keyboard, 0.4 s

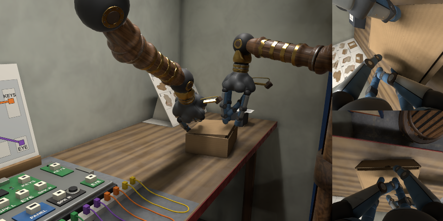R 272 272 1096, -6 100 3, -93 -5 -37, 0, tips 0 29 159, 31 6 189, -1 35 189, -31 3 189. L 120 306 1120, 25 70 67, 69 36 -63, 0, tips 0 -29 160, 32 -5 189, -1 -37 190, -32 -3 190. Base. Camera 401, 0 22 98, 100 -1 0

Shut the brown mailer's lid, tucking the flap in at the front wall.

R> d8 f9 s2 thumb 0 -2 2 index 1 -1 0 middle 0 -1 0 L> ring 0 0 -1
